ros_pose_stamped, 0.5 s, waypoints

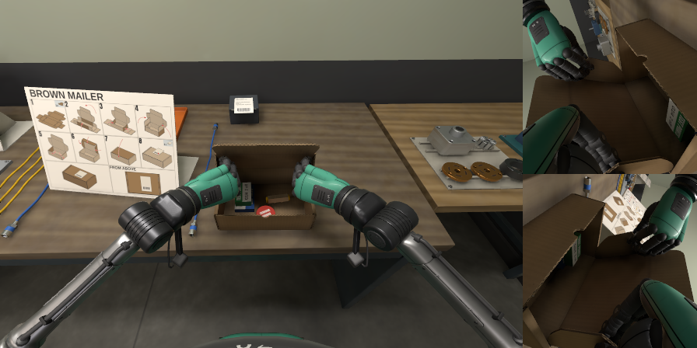R 450 -107 158, 92 -6 -39, 9 99 6, 0, tips 15 28 123, 20 40 121, 5 41 122, -12 47 122, -28 49 109. L 449 88 158, 92 8 -39, -11 99 -7, 0, tips 15 -26 123, 20 -37 120, 5 -39 121, -13 -47 122, -27 -49 109. Base. Head 0 46. Camera 93 0 550, 68 0 -74, 0 -100 0
right_pose: {position: {x: 0.4496, y: -0.1069, z: 0.1577}, orientation: {x: 0.056, y: 0.832, z: 0.000, w: 0.552}}
right_gripper: {position: 0.0000}
right_thumb: {thumb_x: 0.0155, thumb_y: 0.0284, thumb_z: 0.1230}
right_index: {index_x: 0.0199, index_y: 0.0397, index_z: 0.1214}
right_middle: {middle_x: 0.0049, middle_y: 0.0411, middle_z: 0.1223}
right_ring: {ring_x: -0.0123, ring_y: 0.0472, ring_z: 0.1220}
right_little: {little_x: -0.0276, little_y: 0.0490, little_z: 0.1091}
left_pose: {position: {x: 0.4489, y: 0.0884, z: 0.1582}, orientation: {x: -0.066, y: 0.831, z: 0.004, w: 0.552}}
left_gripper: {position: 0.0000}
left_thumb: {thumb_x: 0.0151, thumb_y: -0.0260, thumb_z: 0.1233}
left_index: {index_x: 0.0196, index_y: -0.0370, index_z: 0.1201}
left_middle: {middle_x: 0.0048, middle_y: -0.0391, middle_z: 0.1208}
left_ring: {ring_x: -0.0127, ring_y: -0.0466, ring_z: 0.1220}
left_little: {little_x: -0.0274, little_y: -0.0487, little_z: 0.1089}
base: {forward: 0.0000, left: 0.0000, turn_left: 0.000}
head: {pan: 0.001, tilt: 0.798}

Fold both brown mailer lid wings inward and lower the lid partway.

right_pose: {position: {x: 0.4392, y: -0.1072, z: 0.1379}, orientation: {x: 0.055, y: 0.784, z: 0.002, w: 0.618}}
right_thumb: {thumb_x: 0.0196, thumb_y: 0.0641, thumb_z: 0.1059}
right_index: {index_x: 0.0180, index_y: 0.0228, index_z: 0.1107}
right_middle: {middle_x: 0.0050, middle_y: 0.0341, middle_z: 0.1179}
left_pose: {position: {x: 0.4381, y: 0.0877, z: 0.1384}, orientation: {x: -0.062, y: 0.785, z: 0.000, w: 0.616}}
left_thumb: {thumb_x: 0.0196, thumb_y: -0.0606, thumb_z: 0.1081}
left_index: {index_x: 0.0178, index_y: -0.0210, index_z: 0.1090}
left_middle: {middle_x: 0.0055, middle_y: -0.0349, middle_z: 0.1183}
left_ring: {ring_x: -0.0127, ring_y: -0.0465, ring_z: 0.1220}
left_little: {little_x: -0.0274, little_y: -0.0486, little_z: 0.1089}
base: {forward: 0.0001, left: -0.0001, turn_left: 0.001}
